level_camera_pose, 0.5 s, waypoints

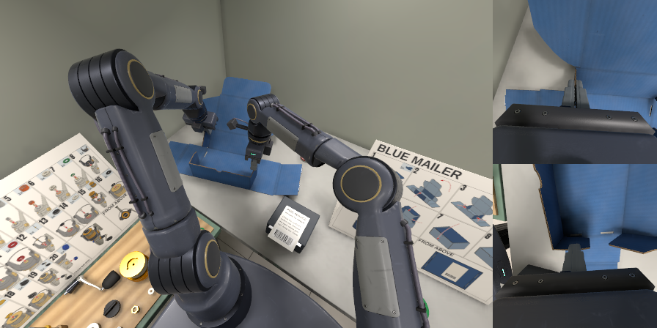R 26 575 439, -9 99 -10, 28 12 95, 0. L -152 588 624, 10 93 35, 96 0 -27, 2. Base. Head 33 52. Camera 666, 0 79 61, 100 0 0
R506644360491599490528512595000 L462647406510593535596500473002 B500500500 E500500

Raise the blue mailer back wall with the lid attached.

R506645359491599490528512595000 L461647400518575564596500473000
